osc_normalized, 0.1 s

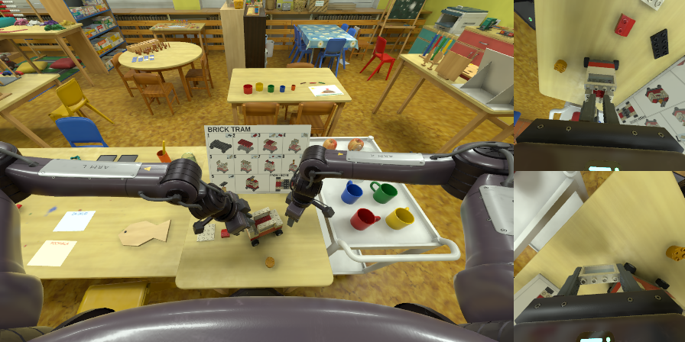R 413 -147 63, 0 0 -100, -81 59 0, 63. L 369 20 139, 17 -44 -88, 93 37 0, 13. Base. Head -1 50. Camera 133 -1 669, 64 -1 -77, -1 -100 0

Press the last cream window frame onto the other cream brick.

[-0.001, 0.038, 0.074, 0.002, -0.001, 0.205, 0.04, 0.000, -0.002, -0.009, 0.024, 0.005, 0.000, 0.76, 0.000, 0.000, 0.000, 0.000, 0.000]
